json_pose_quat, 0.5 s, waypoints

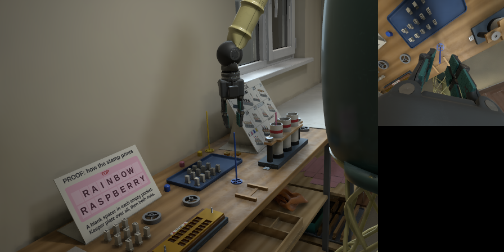R 614 -59 228, 0 0 -100, -55 -83 0, 33. Camera -252 756 558, 78 -56 -27, -60 -79 -8
{"arm": {"position": [0.614, -0.059, 0.228], "rotation": [0.002, -0.958, 0.288, 0.000], "gripper": 0.033}}

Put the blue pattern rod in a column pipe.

{"arm": {"position": [0.615, -0.061, 0.184], "rotation": [0.002, -0.956, 0.292, 0.000], "gripper": 0.017}}
